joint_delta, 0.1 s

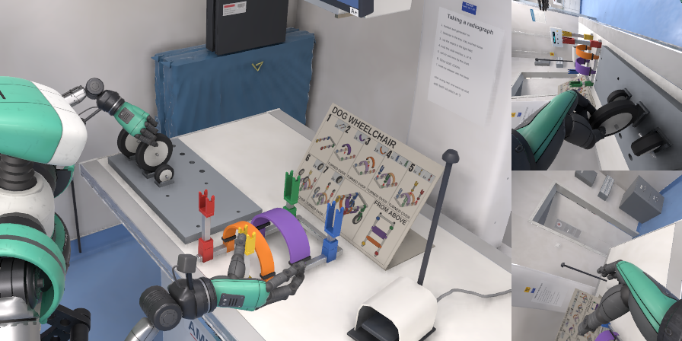R joints 11 47 22 137 -128 48 -64, 510 -248 344, 59 80 11, 80 -56 -21, 96, tips 15 -12 123, 21 106 124, 4 106 125, -13 107 122, -28 104 102. L joints 129 133 -102 111 113 -68 -104, 343 554 136, 62 29 -73, -41 91 0, 6, tips 16 -32 123, 15 -61 124, 6 -43 68, -10 -40 61, -21 -40 55. Torso joints 216. Base. Camera 276 -1116 1066, 19 83 -52, 98 -19 5

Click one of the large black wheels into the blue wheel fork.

R499499500500500499499500 L503474550498506464544494t501485496i503516495m500500497r500499497l500499498 B500500500
